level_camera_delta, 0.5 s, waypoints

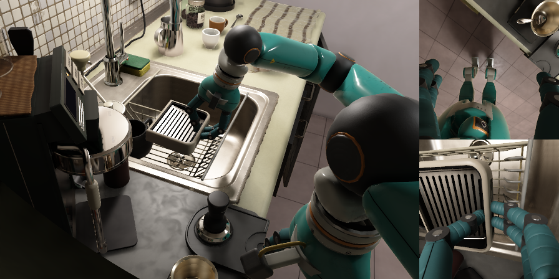R 28 513 644, -26 96 9, 91 27 -31, 4, tips 0 -12 144, 12 8 146, -12 8 146. L 130 382 179, 0 100 0, -25 0 97, 126, tips 0 75 145, 12 -74 147, -12 -74 147. Camera 565, 6 64 76, 100 -9 0

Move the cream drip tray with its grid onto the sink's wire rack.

R499531499490498470496t500527484i500479489m500479489 L500500500
